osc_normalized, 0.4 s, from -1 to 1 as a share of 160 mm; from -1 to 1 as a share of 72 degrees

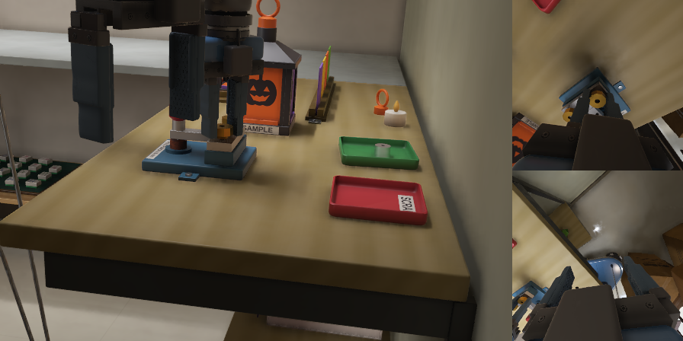R 570 -80 157, 0 0 -100, 0 -100 0, 94. L 426 226 66, 0 0 -100, -41 -91 0, 29. Camera 933 -463 280, -52 80 -31, 83 56 5

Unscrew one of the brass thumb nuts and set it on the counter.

[0.000, 0.000, 0.000, 0.000, 0.000, 0.000, -1.00, -0.001, -0.002, 0.001, 0.000, 0.000, 0.668, 0.48]
